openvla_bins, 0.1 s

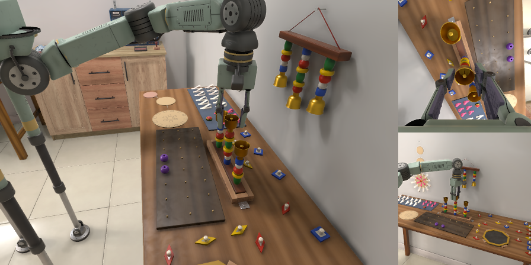R 83 -34 606, -2 84 54, -99 -8 9, 42. Base. Camera 468, 1 -84 -54

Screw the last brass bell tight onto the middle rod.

128 128 128 128 91 105 89 128 128 128
